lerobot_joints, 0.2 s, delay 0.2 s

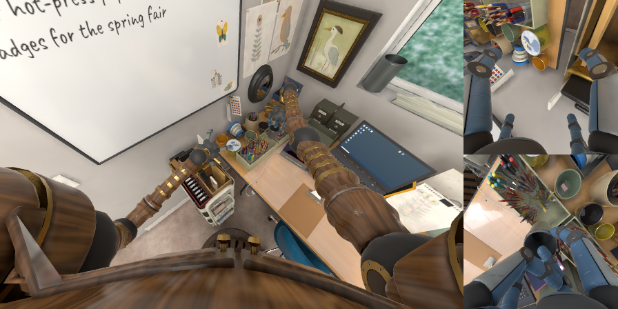R joints -1 57 7 29 -3 -89 42, 876 -241 289, -5 5 -100, 71 -70 -7, 0, tips 0 34 119, 42 0 187, 0 4 169, -43 -1 187. L joints 86 28 -116 114 1 -61 48, 671 171 284, 70 -8 -71, -71 -15 -68, 195, tips 0 110 179, 110 0 179, 0 -110 179, -110 0 179. Torso joints 631. Camera 108 6 1111, 53 4 -85, 8 -100 0
{"right_j1.pos": -0.7, "right_j2.pos": 56.7, "right_j3.pos": 6.5, "right_j4.pos": 29.3, "right_j5.pos": -3.0, "right_j6.pos": -88.6, "right_j7.pos": 42.2, "right_grip.pos": 0, "right_thumb_x.pos": 0.0, "right_thumb_y.pos": 33.7, "right_thumb_z.pos": 118.9, "right_index_x.pos": 42.2, "right_index_y.pos": 0.2, "right_index_z.pos": 186.9, "right_middle_x.pos": 0.0, "right_middle_y.pos": 4.1, "right_middle_z.pos": 169.0, "right_ring_x.pos": -42.9, "right_ring_y.pos": -0.8, "right_ring_z.pos": 187.3, "left_j1.pos": 86.3, "left_j2.pos": 27.9, "left_j3.pos": -116.3, "left_j4.pos": 114.0, "left_j5.pos": 0.8, "left_j6.pos": -61.4, "left_j7.pos": 48.5, "left_grip.pos": 100, "left_thumb_x.pos": 0.0, "left_thumb_y.pos": 109.7, "left_thumb_z.pos": 178.8, "left_index_x.pos": 109.8, "left_index_y.pos": 0.0, "left_index_z.pos": 178.8, "left_middle_x.pos": 0.0, "left_middle_y.pos": -109.8, "left_middle_z.pos": 178.8, "left_ring_x.pos": -109.8, "left_ring_y.pos": 0.0, "left_ring_z.pos": 178.8, "t1.pos": 630.6}

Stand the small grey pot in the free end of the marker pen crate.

{"right_j1.pos": -1.1, "right_j2.pos": 55.5, "right_j3.pos": 6.7, "right_j4.pos": 35.6, "right_j5.pos": -3.0, "right_j6.pos": -93.6, "right_j7.pos": 42.1, "right_grip.pos": 0, "right_thumb_x.pos": 0.0, "right_thumb_y.pos": 34.5, "right_thumb_z.pos": 121.1, "right_index_x.pos": 34.0, "right_index_y.pos": 0.0, "right_index_z.pos": 185.0, "right_middle_x.pos": 0.0, "right_middle_y.pos": -5.2, "right_middle_z.pos": 163.1, "right_ring_x.pos": -34.5, "right_ring_y.pos": -0.8, "right_ring_z.pos": 185.4, "left_j1.pos": 85.2, "left_j2.pos": 28.1, "left_j3.pos": -114.0, "left_j4.pos": 117.0, "left_j5.pos": 2.1, "left_j6.pos": -64.8, "left_j7.pos": 47.5, "left_grip.pos": 100, "left_thumb_x.pos": 0.0, "left_thumb_y.pos": 109.8, "left_thumb_z.pos": 178.8, "left_index_x.pos": 109.8, "left_index_y.pos": 0.0, "left_index_z.pos": 178.8, "left_middle_x.pos": 0.0, "left_middle_y.pos": -109.8, "left_middle_z.pos": 178.8, "left_ring_x.pos": -109.8, "left_ring_y.pos": 0.0, "left_ring_z.pos": 178.8, "t1.pos": 605.0}
